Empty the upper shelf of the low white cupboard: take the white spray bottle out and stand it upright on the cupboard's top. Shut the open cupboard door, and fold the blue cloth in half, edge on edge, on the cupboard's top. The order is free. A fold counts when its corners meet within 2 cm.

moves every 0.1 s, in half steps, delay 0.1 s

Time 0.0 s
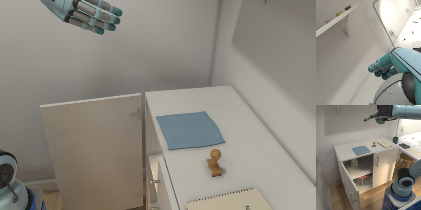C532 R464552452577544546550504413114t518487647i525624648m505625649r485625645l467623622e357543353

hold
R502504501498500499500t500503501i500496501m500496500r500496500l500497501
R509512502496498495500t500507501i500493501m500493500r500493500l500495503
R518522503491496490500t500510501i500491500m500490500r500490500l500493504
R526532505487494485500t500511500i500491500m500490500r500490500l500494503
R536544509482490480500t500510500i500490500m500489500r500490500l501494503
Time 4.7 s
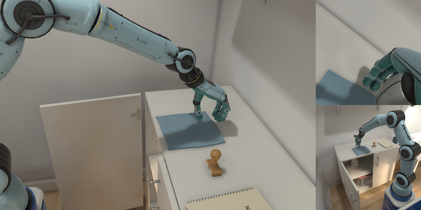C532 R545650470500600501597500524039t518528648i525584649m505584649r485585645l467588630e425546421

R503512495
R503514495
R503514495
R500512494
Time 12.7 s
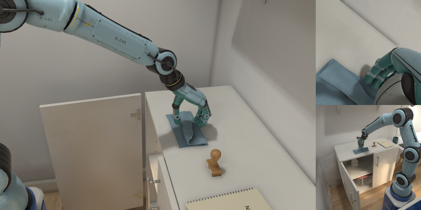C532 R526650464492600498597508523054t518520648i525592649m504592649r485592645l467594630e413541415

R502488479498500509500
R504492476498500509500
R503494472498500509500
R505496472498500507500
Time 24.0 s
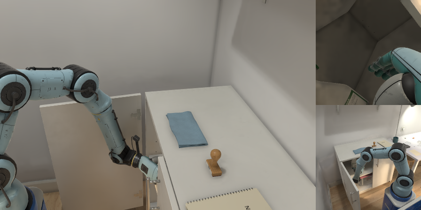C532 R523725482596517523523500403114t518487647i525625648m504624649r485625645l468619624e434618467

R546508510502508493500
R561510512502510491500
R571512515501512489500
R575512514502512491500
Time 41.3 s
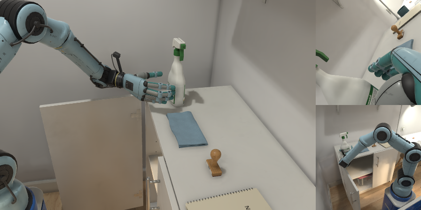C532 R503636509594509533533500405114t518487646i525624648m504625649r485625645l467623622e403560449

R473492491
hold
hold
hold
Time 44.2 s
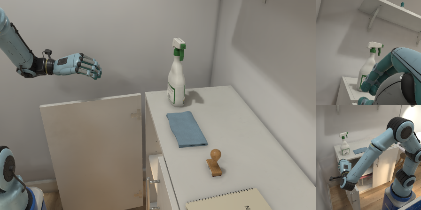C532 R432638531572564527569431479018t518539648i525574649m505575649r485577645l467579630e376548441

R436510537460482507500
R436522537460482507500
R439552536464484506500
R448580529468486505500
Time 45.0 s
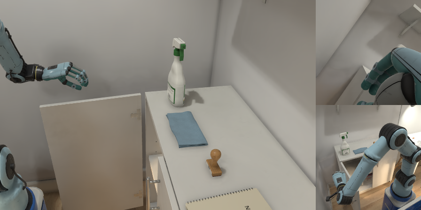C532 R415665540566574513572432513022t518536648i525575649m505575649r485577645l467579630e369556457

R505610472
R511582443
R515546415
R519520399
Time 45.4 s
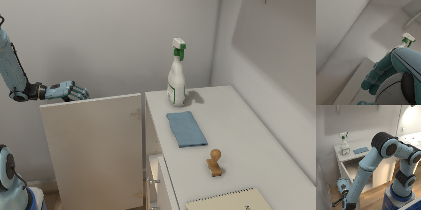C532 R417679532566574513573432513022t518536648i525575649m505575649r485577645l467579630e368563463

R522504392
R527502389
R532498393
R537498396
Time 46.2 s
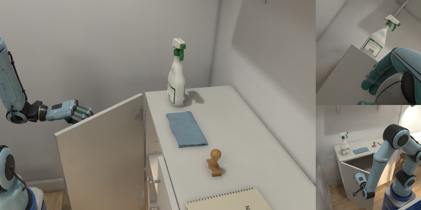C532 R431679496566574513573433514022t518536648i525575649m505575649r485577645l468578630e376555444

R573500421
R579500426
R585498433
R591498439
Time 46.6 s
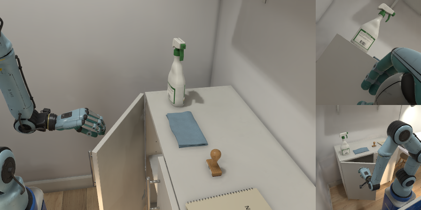C532 R445679482566574513573433514022t518536648i525575649m505575649r485577645l467579630e383553436

R592498449
R590498458
R581498469
R569498479
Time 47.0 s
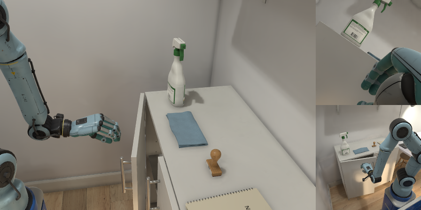C532 R460680474565575513573433514022t518536648i525575649m505575649r485577645l467579630e391553431

R558498486
R554498491
R552498494
R550498494
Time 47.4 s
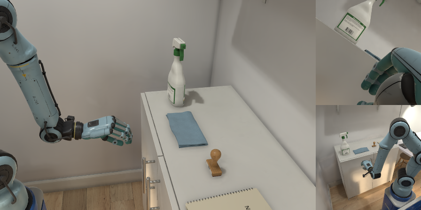C532 R470679472566574513573433514022t518536648i525575649m505575649r485577645l467579630e396553430

R550498494500500500500
R549500497
R545500498
R539500497
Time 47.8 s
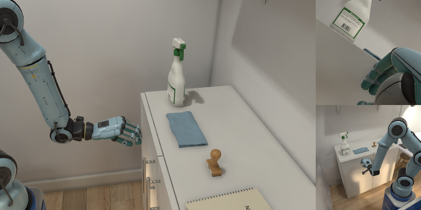C532 R480680471565574513573433514022t518536648i525575649m505575649r485577645l467579630e400554429

R527498499
hold
hold
hold
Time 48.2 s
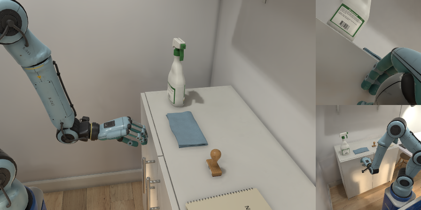C532 R482679471566574513573433514022t518536648i525575649m505575649r485577645l467579630e402554429

R491492498t500498500i500502500m500502500r500501500l500501500
R482482497t500495500i500506500m500506500r500505500l500505500
R469466494t500492500i500509500m500509500r500508500l500508500
R460454492t500490500i500510500m500510500r500510500l500510500
R447442490t500489500i500511500m500510500r500511500l500511500
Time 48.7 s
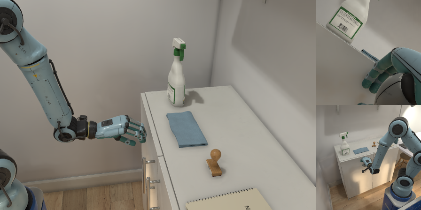C532 R479676470566574513573433514035t518530648i525582649m505583649r485583645l467585630e397551424

R439430488t500489500i500511500m500511500r500511500l500511500
R432424488t500489500i500511500m500511500r500511500l500510500
R432422488t500489500i500511500m500511500r500511500l500510500
R439430488t500488500i500511500m500511500r500511500l501507500e436476391
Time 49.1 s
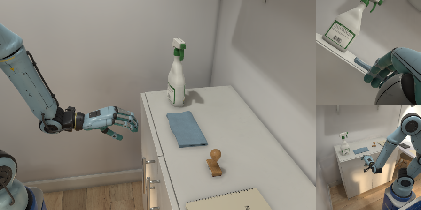C532 R468663468566574513573433513063t518516648i525596649m504597649r485597645l467600630e384543409

R447440490t500488500i500510500m500511500r500511500l501507499e447492392
R460456492t500489500i500510500m500511500r500510500l500507498e459502408
R472468495t500489500i500510500m500510500r500510500l499510496e474506430
R483482499t500489500i500510500m500510500r500510500l499511495e487504460
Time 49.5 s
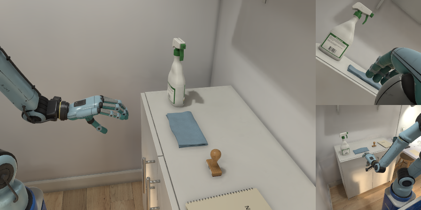C532 R459653467566574513573433513091t517501648i525610649m504611650r485611645l468610628e376542392

Rt500489500i500511500m500510500r500511500l499510495e495502481
Rt501492498i500508499m500509499r500509499l500507497
Rt501495499i500505499l500504498
hold
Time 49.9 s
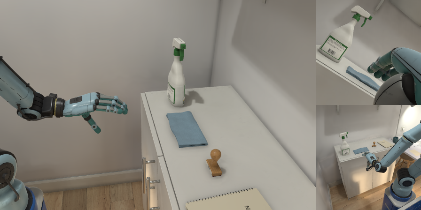C532 R458652467566574513573433514114t518488647i525623648m504624649r485624644l467622623e375543390

Rt500499500
hold
hold
hold
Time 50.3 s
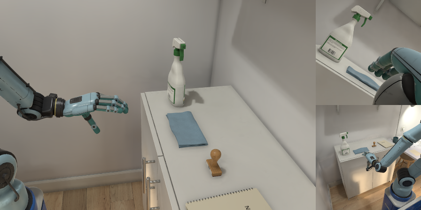C532 R458652467566574513573433514114t518487647i525625648m504624649r485625644l467623622e375543390

hold
hold
hold
hold
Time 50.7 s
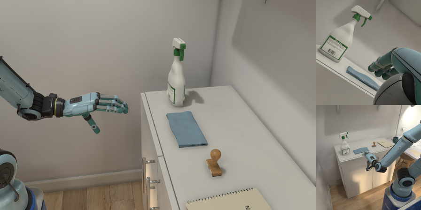C532 R458652467566574513573433514114t518487647i525625648m504624649r485625644l467623622e375543390

hold
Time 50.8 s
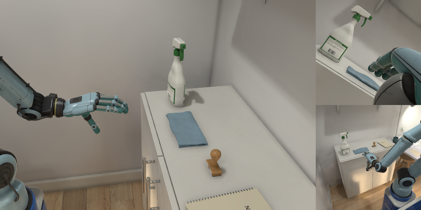C532 R458652467566574513573433514114t518487647i525625648m504624649r485625644l467623622e375543390

hold
hold
hold
hold
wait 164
done
